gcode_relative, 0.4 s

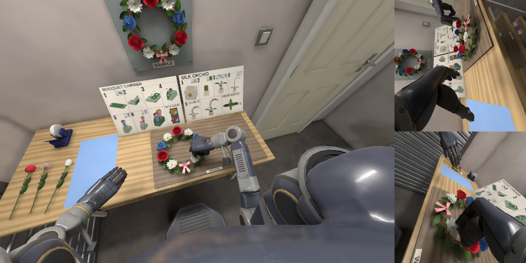R 370 -84 102, 5 23 -97, 33 91 23, 0, tips 21 44 80, 17 47 124, 6 43 74, -10 40 67, -22 39 60. L 323 291 135, 64 24 -73, -44 89 -10, 96, tips 15 12 123, 21 -106 124, 4 -106 125, -13 -107 122, -28 -104 102. Base. Head -15 55. Camera 99 -18 709, 55 -15 -82, -26 -97 0

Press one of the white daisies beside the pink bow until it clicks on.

T1 G91 G1 X-1.2 Y0.8 Z-22.9
T1 M100 (index) 0.2 -1.0 -0.4
T2 G91 G1 X-0.5 Y0.0 Z0.2
